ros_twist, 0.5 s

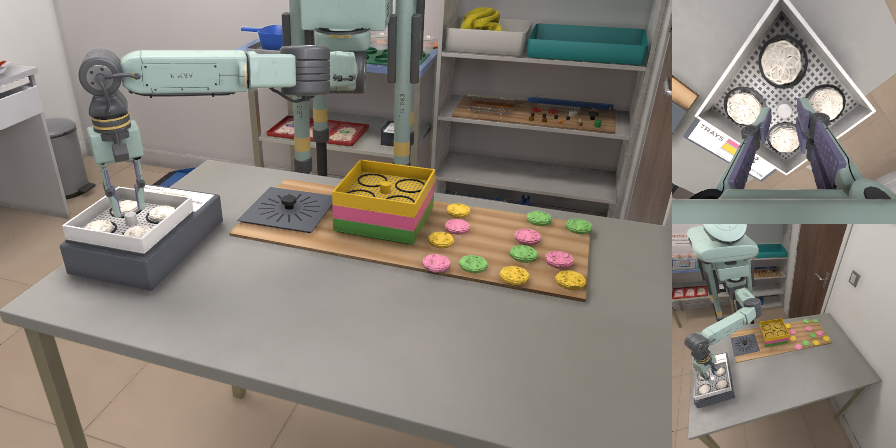R 755 -326 125, 1 0 -100, 56 -83 0, 32. Base. Camera 1719 247 656, -86 -16 -49, -17 99 -2

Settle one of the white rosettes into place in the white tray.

twist: {linear: {x: 0.010, y: 0.008, z: 0.032}, angular: {x: 0.00, y: 0.00, z: -0.67}}
gripper: {position: 0.058}
cmd_vel: {linear: {x: 0.000, y: 0.000}, angular: {z: 0.000}}
